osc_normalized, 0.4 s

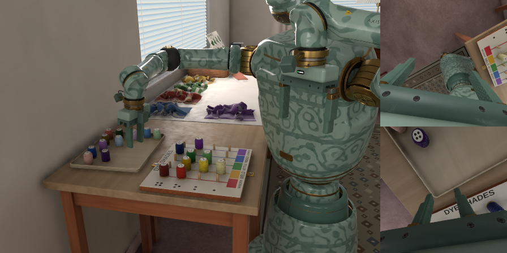R 605 -248 95, 4 -8 -100, -88 -48 0, 42. L 406 271 276, 0 0 -100, 0 -100 0, 110. Base. Camera 968 746 524, -47 -81 -35, -86 51 -3

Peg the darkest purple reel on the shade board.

[0.357, -0.414, -0.015, -0.053, -0.023, -0.001, 0.23, 0.000, 0.000, 0.000, 0.000, 0.000, 0.000, -1.00, 0.000, 0.000, 0.000]
